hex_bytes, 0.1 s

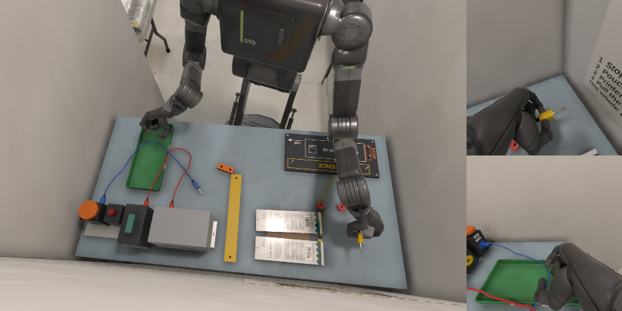R -300 864 447, -23 80 -55, -92 0 38, 13, tips 17 27 107, 17 67 108, 7 43 74, -10 40 66, -22 40 59. L 376 864 93, -16 91 -38, -99 -15 7, 3, tips 18 -34 106, 18 -58 108, 6 -45 62, -10 -43 56, -22 -42 51. Base. Camera 971, -1 92 39, 100 1 0

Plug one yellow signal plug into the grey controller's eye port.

800800800800800800DCC8008008008008008008008008008008008008008008008218166DF79584B7AAFFF800800800800800800800800800800800800800800800800800800
